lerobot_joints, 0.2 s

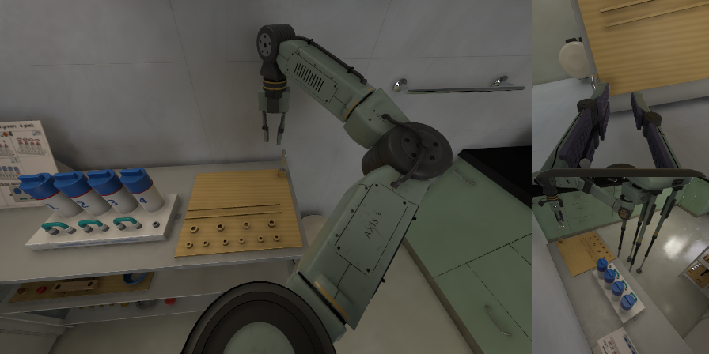R joints 54 108 -72 86 108 -108 -130, 738 -74 232, -1 0 -100, 21 98 0, 28. Torso joints 616. Base. Head -5 45. Camera 237 -7 548, 71 -6 -71, -9 -100 0
{"j1.pos": 54.3, "j2.pos": 108.1, "j3.pos": -72.3, "j4.pos": 86.4, "j5.pos": 108.3, "j6.pos": -108.2, "j7.pos": -130.2, "grip.pos": 23, "t1.pos": 616.1, "forward.pos": 0.0, "left.pos": 0.0, "turn_left.pos": 0.0, "pan.pos": -5.0, "tilt.pos": 44.9}

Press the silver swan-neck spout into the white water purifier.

{"j1.pos": 54.6, "j2.pos": 108.2, "j3.pos": -75.4, "j4.pos": 81.2, "j5.pos": 106.7, "j6.pos": -106.4, "j7.pos": -144.3, "grip.pos": 23, "t1.pos": 615.2, "forward.pos": 0.0, "left.pos": 0.3, "turn_left.pos": 0.0, "pan.pos": -4.9, "tilt.pos": 44.9}
